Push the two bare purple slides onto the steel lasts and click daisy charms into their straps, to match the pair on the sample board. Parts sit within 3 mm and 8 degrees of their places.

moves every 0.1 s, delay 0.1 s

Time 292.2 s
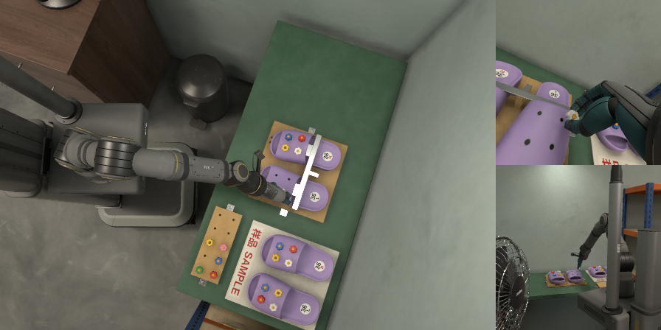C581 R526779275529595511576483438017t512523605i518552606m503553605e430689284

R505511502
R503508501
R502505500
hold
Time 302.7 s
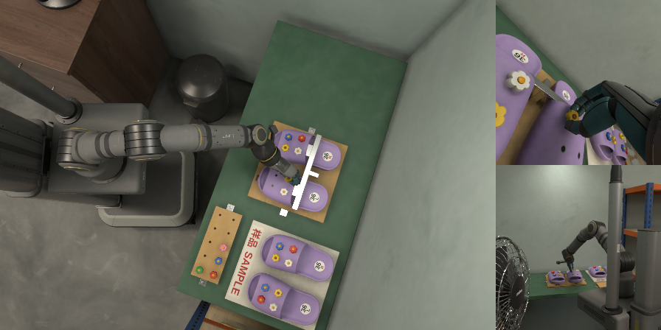C581 R532784286515595474579473444017t512523604i518551605m503552605e441700297

hold
hold
R501504498t502518495i499489496m501493497
R501508497t503525491i499485494m501491496
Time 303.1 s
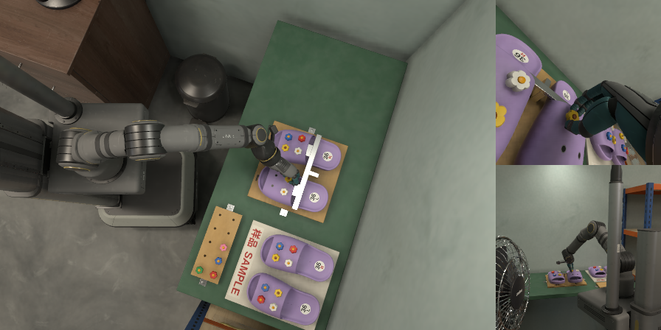C581 R532784287515595474578473444017t512523604i518551605m503552605e441700297

R502511496
R502512496
R502514496
R502515496
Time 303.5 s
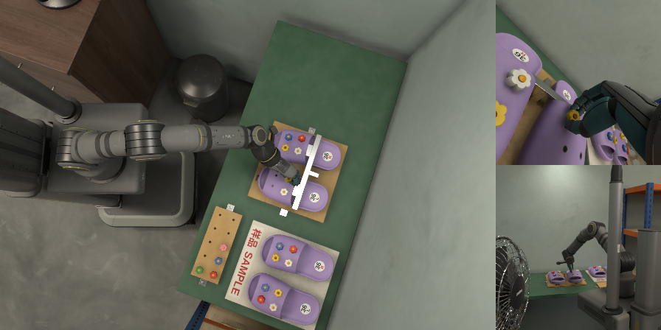C581 R532785286516595474578472445015t512523604i519550605m504552605e441701297

hold
hold
hold
R502509496t502519494i498489496m500493498
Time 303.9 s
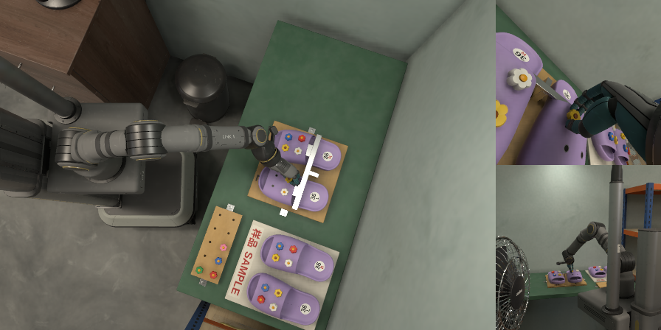C581 R533785286516595474578472445015t512524604i519551605m504552605e442701297

R502506497t501506499i499496499m500498500
R501502498t500499500i500501500m500501500
R500499499t500499500
R500496500t500499500i501502500m500502500
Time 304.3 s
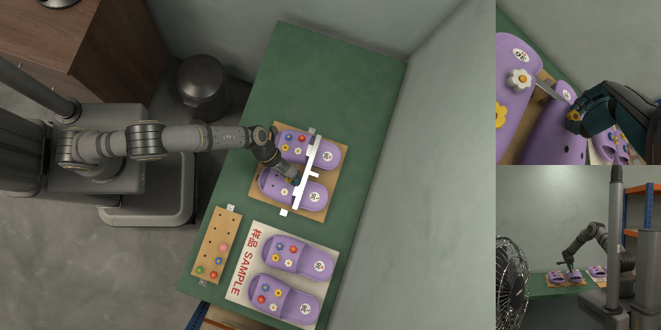C581 R533785286515595474579472445017t511522604i518551605m504553605e442701297

R499493501t500498500i500502500m500503500
R498484503t501495500i500508500m500507500
R494477502500501500500t501493500i500510500m500508500e491487496
R485474491502507500500t501494500i499508500m500507500
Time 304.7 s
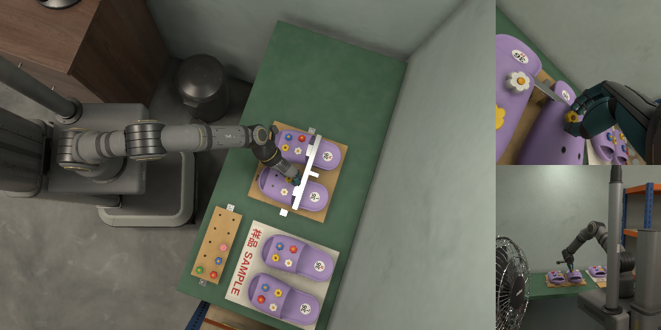C581 R533783287515595474579473445024t511519604i519555605m504556605e441700297

R475477476503514500500t501498500
R468484460505520499500i499502500
R463492451505523499500
R461497446506524499500
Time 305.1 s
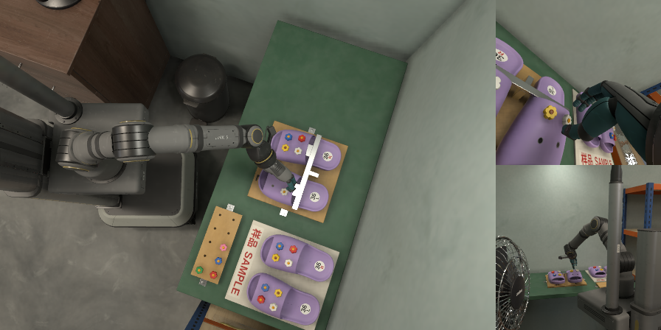C581 R526775281512596475571474434036t513515604i518562605m504563605e435693294

R460499445506525500500
R460500444506525500500
R461501445506525500500
R461502445506525499500
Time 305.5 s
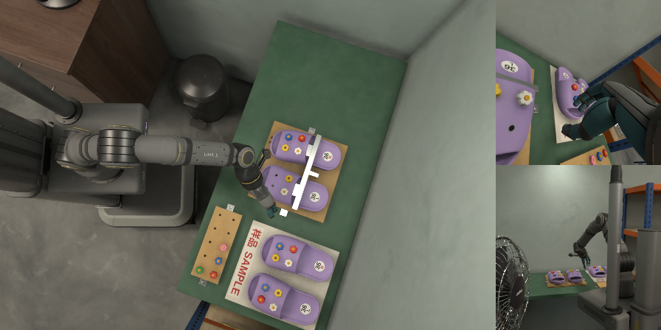C581 R512774262507598479548479415036t513515604i518563605m504563605e430688290

R461503445506525499500
R460503445506525499500
R460505445506525500500e492499480
R460508445506525500500e494502478
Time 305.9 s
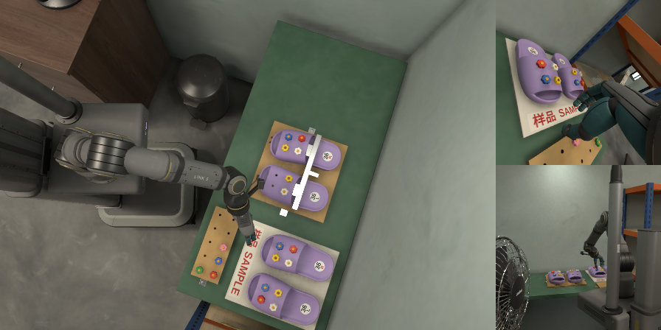C581 R498775244503599485521485403036t513515604i518563605m504563605e426686285

R461512446506525500500e497506477
R462518448506526499500e501510477
R463524451505526499500e504515475
R466531456505525499500
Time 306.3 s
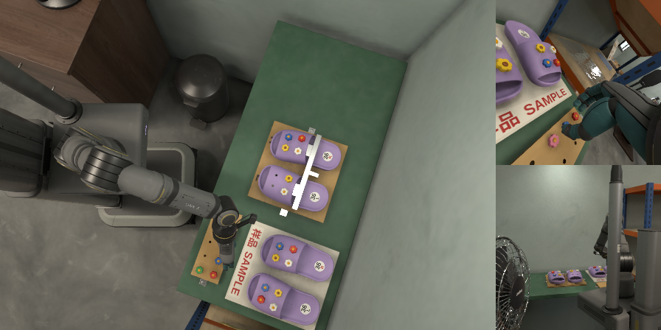C581 R484779226500600492491492401036t513515604i518563605m504563605e425687277

R470534462505522499500
R476530471504518499500
R483523479503513500500
R490513488
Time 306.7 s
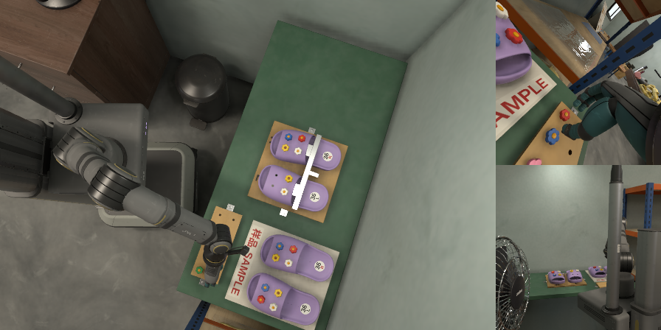C581 R474790212500600498464498407036t513515604i518563605m504563605e427694269

R496506494501503500500
hold
hold
R500500501
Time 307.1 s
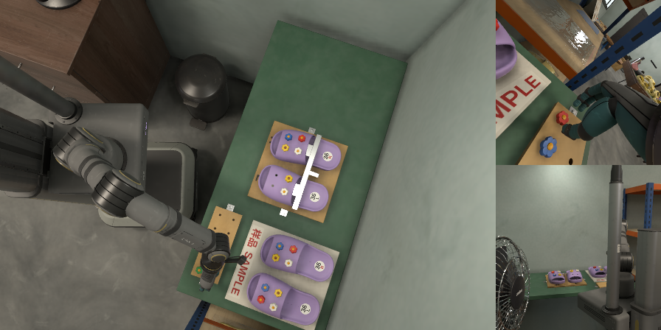C581 R471793209500600500459500409036t513515604i518563605m504563605e428697267

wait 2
R501506499
R502513498500501500500
R502518497
R502518497
